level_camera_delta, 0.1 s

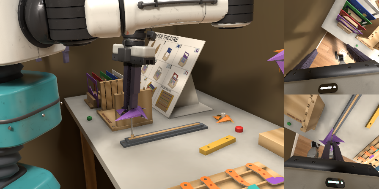R -46 288 847, -10 99 -10, 71 0 -70, 13. L -364 212 1202, 0 100 0, 91 0 -42, 128. Base. Camera 416, -1 30 95, 100 4 0

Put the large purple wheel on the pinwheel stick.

R500522500500500500496 L500500500 B500500500
